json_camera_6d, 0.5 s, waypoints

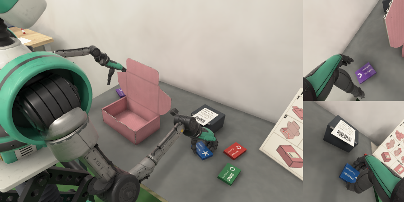R 212 199 973, 4 83 56, 88 -29 37, 50, tips 16 15 125, 21 80 125, 4 80 125, -13 79 122, -28 76 109. L -191 -115 1321, 2 82 56, -93 23 -30, 96, tips 15 11 123, 21 -104 125, 4 -104 125, -12 -105 122, -28 -103 103. Base. Camera 1510, 0 -83 -56
{"right": {"position": [0.212, 0.199, 0.973], "rotation": [-0.468, -0.483, 0.740, 0.883, -0.291, 0.369], "gripper": 0.050, "thumb": [0.016, 0.015, 0.125], "index": [0.021, 0.080, 0.125], "middle": [0.004, 0.080, 0.125], "ring": [-0.013, 0.079, 0.122], "little": [-0.028, 0.076, 0.109]}, "left": {"position": [-0.191, -0.115, 1.321], "rotation": [0.378, 0.516, -0.768, -0.925, 0.231, -0.300], "gripper": 0.096, "thumb": [0.015, 0.011, 0.123], "index": [0.021, -0.104, 0.125], "middle": [0.004, -0.104, 0.125], "ring": [-0.012, -0.105, 0.122], "little": [-0.028, -0.103, 0.103]}, "base": [0.000, 0.000, 0.000]}

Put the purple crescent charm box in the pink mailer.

{"right": {"position": [0.212, 0.200, 0.974], "rotation": [-0.477, -0.482, 0.735, 0.878, -0.294, 0.377], "gripper": 0.036, "thumb": [0.015, 0.036, 0.121], "index": [0.021, 0.070, 0.125], "middle": [0.004, 0.072, 0.124], "ring": [-0.013, 0.076, 0.121], "little": [-0.028, 0.076, 0.109]}, "left": {"position": [-0.172, -0.058, 1.349], "rotation": [0.372, 0.519, -0.769, -0.928, 0.227, -0.296], "gripper": 0.052, "thumb": [0.015, -0.016, 0.125], "index": [0.021, -0.079, 0.126], "middle": [0.004, -0.080, 0.125], "ring": [-0.012, -0.083, 0.122], "little": [-0.028, -0.091, 0.109]}, "base": [0.000, 0.000, 0.000]}
